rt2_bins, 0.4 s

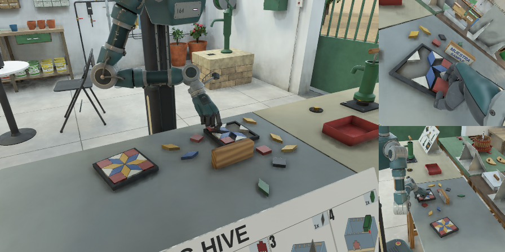R 300 -43 828, 3 11 -99, 97 -25 0, 21, tips 17 22 107, 17 71 108, 6 45 62, -10 43 56, -22 41 51. Base. Camera 956 -732 1312, -68 59 -45, 67 75 -3

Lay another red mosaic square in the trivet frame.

0 128 130 128 140 125 128 239 128 128 128 128 128 128 128 128 128 128 128 128 128 128 128 128 128 128
